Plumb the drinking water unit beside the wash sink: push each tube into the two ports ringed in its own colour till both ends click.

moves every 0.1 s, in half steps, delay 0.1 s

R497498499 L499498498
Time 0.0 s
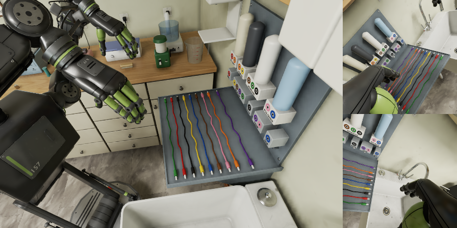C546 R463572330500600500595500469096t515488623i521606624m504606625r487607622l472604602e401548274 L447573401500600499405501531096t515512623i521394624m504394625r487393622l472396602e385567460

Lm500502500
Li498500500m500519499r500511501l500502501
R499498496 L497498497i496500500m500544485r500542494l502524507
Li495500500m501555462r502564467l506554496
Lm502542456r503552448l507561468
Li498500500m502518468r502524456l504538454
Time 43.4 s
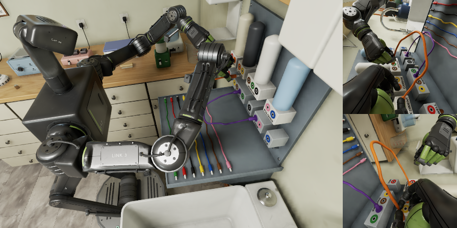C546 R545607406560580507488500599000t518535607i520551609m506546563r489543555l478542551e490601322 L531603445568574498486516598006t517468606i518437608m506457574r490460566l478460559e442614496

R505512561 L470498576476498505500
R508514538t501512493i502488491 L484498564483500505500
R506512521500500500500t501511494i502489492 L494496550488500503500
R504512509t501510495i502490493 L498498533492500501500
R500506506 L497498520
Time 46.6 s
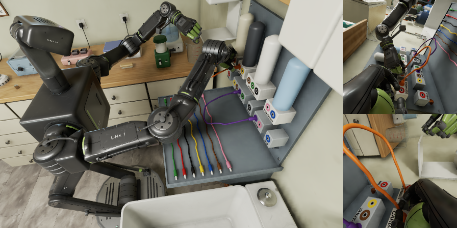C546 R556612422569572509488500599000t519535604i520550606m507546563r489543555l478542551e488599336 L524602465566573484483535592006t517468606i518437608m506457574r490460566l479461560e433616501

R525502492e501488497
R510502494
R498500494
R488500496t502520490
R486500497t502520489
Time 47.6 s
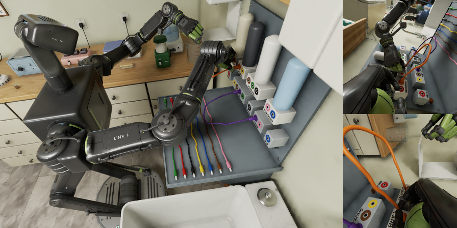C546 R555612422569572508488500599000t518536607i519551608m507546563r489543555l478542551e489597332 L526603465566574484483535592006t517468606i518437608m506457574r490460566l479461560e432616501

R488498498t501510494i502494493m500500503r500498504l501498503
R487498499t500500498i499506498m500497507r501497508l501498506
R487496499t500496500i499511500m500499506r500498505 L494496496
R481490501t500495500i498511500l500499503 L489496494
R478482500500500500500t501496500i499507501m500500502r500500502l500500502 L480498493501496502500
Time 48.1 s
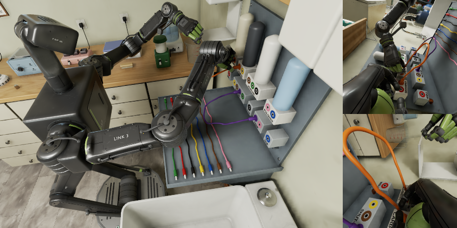C546 R553611422569572508488500599005t517533606i518561608m507544569r490540562l478540556e489597331 L525603465566574484483535592006t517468606i518437608m506457574r490460566l479461560e431616502

R470474495t500498500i500502500m500500502 L467500487501488504500
R458472486t500500501m500500505r500500502l501500502 L458502480504482505500
R441482470501506502500t500501500i500499500r500500502 L450502472504476505500
R431498450501512502500t500501500r500500502 L449502469502472506500
R429510434501520502500l500499501e497496428 L456504470502474506500
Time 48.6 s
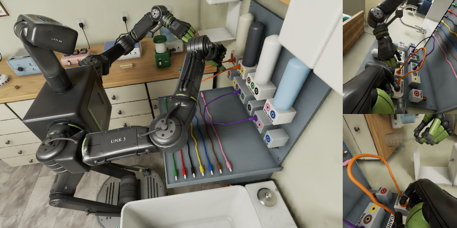C546 R538607414569572504494500600007t518531606i518562608m507544575r490540565l479539559e489595321 L513604460564577500463531587006t517468606i518437608m506457574r490460566l479461560e420614506

R431514424501524504500e494494425 L466504475502476506500e476486510
R434518421501528504500l500500501 L472504479502478506500
R438518419503530503500 L475506480504478505500
R440520418503532503500 L474520478505476507500
R444520417501534504500 L473532476503474507500
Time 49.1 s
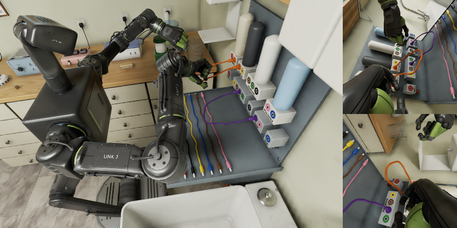C546 R523612394567573490519497598006t518532606i518562608m507544575r490540566l479539560e487595302 L506607455558580514445526579006t517468606i518437608m506457574r490460566l479461560e416611508

R447524414501536504500 L471550475502472506500
R451526414502536506500 L472568472503468507500
R461528418502536506500 L476578471504466509500
R472532423501536504500 L479582469505464507500
R480542426501536504500e488508468 L485572472505466507500
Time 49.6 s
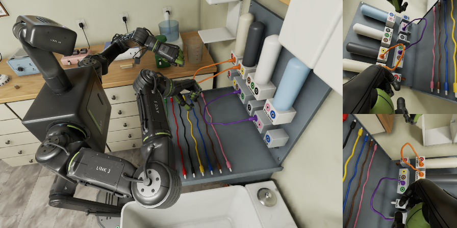C546 R511620372558576471549495587006t518532606i518562608m507544575r490540566l479539560e483597290 L499626449545583533422519560006t517468606i518437608m506457574r490460566l479461560e419615506

R487550428501538504500 L492560475503468507500
R492556430501538504500 L496552478503470507500
R493562432502536506500 L498548477505472507500
R495564433501536504500 L498544479504472505500
R497566437501538504500 L498544479504470505500
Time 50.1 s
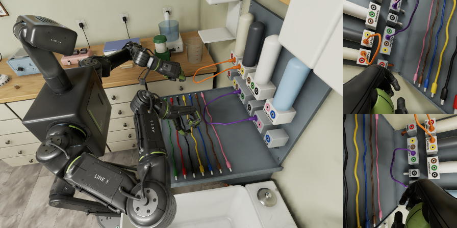C546 R509636352543579455576495565006t518532606i518562608m507544575r490540566l479539560e479605282 L497641443528584546407511536006t517468606i518437608m506457574r490460566l479461560e436624498

R498566441501538504500 L498544479505470507500
R500564444503536503500 L499542481503470507500
R499560453503536503500e492530490 L499542481503470507500e549518455
R497554460501536504500e497524499 L499542481505470507500e549492461
R492542475501532502500e506512509 L496536484505474507500e547450473
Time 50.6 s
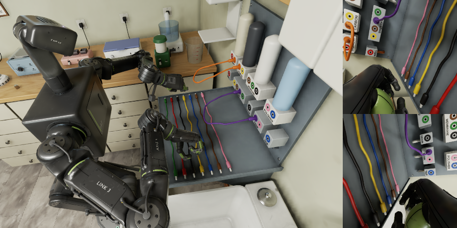C546 R508653338522581446594497534006t518532606i518562608m507544575r490540566l479539560e477614278 L496654438508584554400504509006t517468606i518437608m506457574r490460566l479461560e450629486

R489530487501528502500e511500517 L490532491503476507500e542422481
R483520496501522502500e512494519 L481524497502478506500e534426482
R478514500503516501500e512492519 L477518501501482504500e520446486
R480506504503512501500e510486515 L479510502501488504500e512464493
R484502504500508500500e510482513 L484506502501494502500e507476495
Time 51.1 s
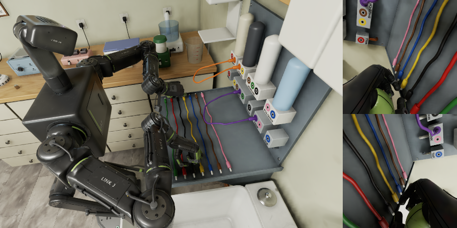C546 R504660336511582444599498516006t518532606i518562608m507544575r490540566l479539560e480612283 L492660437494582557400500491006t517468606i518437608m506457574r490460566l479461560e458613482

Re506488509 Le503490497
R496498500 L496498500
hold
L497498499
L497498499500498500500
hold
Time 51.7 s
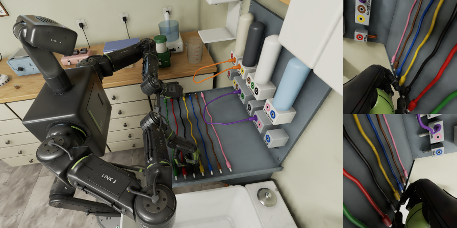C546 R503660336510582444599498514006t518532606i518562608m507544575r490540566l479539560e481611284 L491661437494582557401499490006t517468606i518437608m506457574r490460566l479461560e458611482

R499498503 L498498501500500500500
hold
hold
hold
R506512504500498504500e504490505 L510512498500502500500e502490499
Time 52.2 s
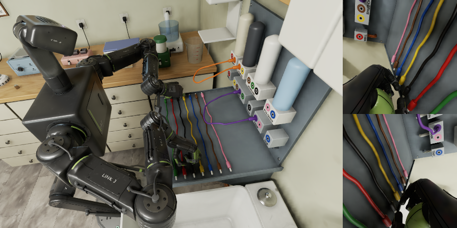C546 R503660337510582444599498514006t518532606i518562608m507544575r490540566l479539560e481611284 L491661437493582557401499489006t517468606i518437608m506457574r490460566l479461560e458611482

R513524510500496506500e506482510 L519524499e506482493
R514526509e507482512 L517528500500502500500e507482491
R509526507501498502500e507484512 L513526499e507484495
R503520503e503494507 L504520500e503494497
R498512501e501504504 L498514501e501504497
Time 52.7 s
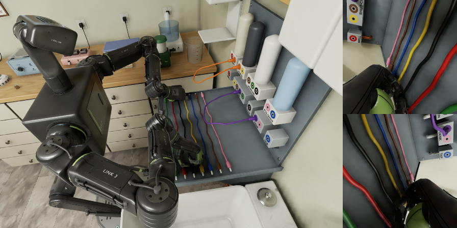C546 R506666339508582443599501516006t518532606i518562608m507544575r490540566l479539560e482607287 L495667437494582557400499491006t517468606i518437607m506457574r490460566l479461560e460608480

R497506499e500504500 Le500504500
L496508501
Lt502501501i500501501
hold
R497502499 Lt503501501
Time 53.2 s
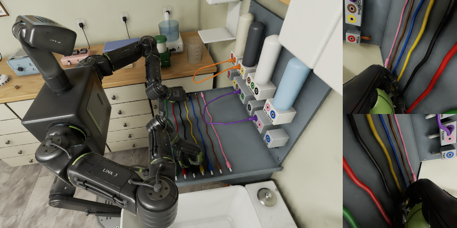C546 R506667339509582444599501516006t517532606i518562608m507544575r490540566l479539560e482607287 L495668437495582557400500491006t516468606i518437608m506457574r490460566l479461560e460608480

Rt500505500i501495500 Lt502496500i501505500
R498502501 L496506500t501495500
R498504501i501495500 Li501506499
R496504501499500503500i500495500 Li501506499
R496504500i501495500
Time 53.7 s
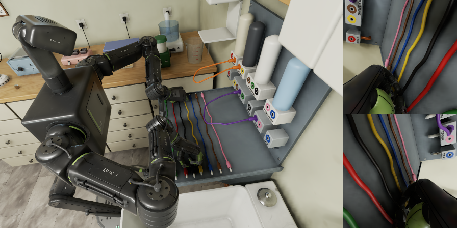C546 R506667339509582444599501516000t517536606i518559608m507544575r490540566l479539560e482607287 L495668436495582557400500491000t517464606i518441608m506457574r490460566l479461560e460608480

Rt501496500i501494499 Lt501503500i501505500
R496506500i501494499 Lt501502499i500501499
Ri501494499 Lt502494497i502507496m500500498r500500498l500500499
Ri501495499 Lt503485492i503513491m500500497r500500497l500500497
Rt500501500i500499499 L494506500t503482490i504517489m500500497r500500497l501500497
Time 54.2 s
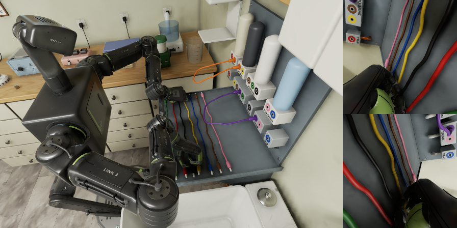C546 R506667339509582444599501516001t517533606i519553608m507544575r490540566l479539560e482607287 L496668437495582557400500491000t518462605i519446606m507457573r490460565l479461558e460608480

Rt501506498i501495497m500500498r500500499l500500499 Lt502484490m500500497r500500497
Rt500504500i501495499m499500500r500500501 Lm500500497r500500497l501499497
Rt500504501i500496500 L496506501t503483490i504516490m500500497
Rt500504500i500501500m500500501r500500501l501500500 Li504517489m500500497r500500497l500500498
Rt500505500 Lm500500497r500500497l500500498
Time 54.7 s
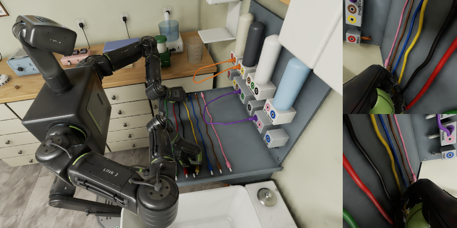C546 R506667339509582444599501516000t517536607i519553609m506543574r490540566l478539559e482607287 L495668436495582557400500491000t517462605i519447607m507456569r490460561l479460555e460608480

R497504497t501503498i501497498 Lt503482489m500500497l500500498
Rt502509495i502489494m500500498r500500497l500500499 L496504501i504517488m500500497r500499497l500499498
R497502499t503515490i504483489m500500497l500500497 Lm500500497
R497502499t503519487i504481486m500500497r500500497 L494502502t503482488m500499498l500499499
Rm500500497r500500497l501500497 Li504518488m500499498r500499499l500499499
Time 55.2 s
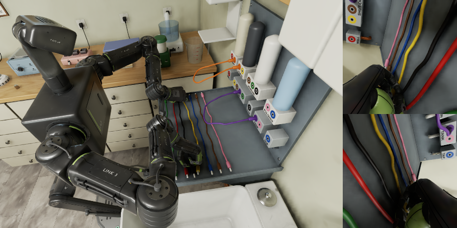C546 R506667339508582444599501516000t517538606i519553608m506544572r490540564l479539557e482607287 L496668436495582557400500491000t517462606i519447607m507456564r490459557l479460552e460608480

Rm500500497r500500497
Rm500500497r500500497l501501498 Lr500499499l500499499
Rt503518488m500500497r500500497l500500498 Lr499499499
Rm500500497l500500498
Rm500500497r500501497l500500498 Li504518487r500499499
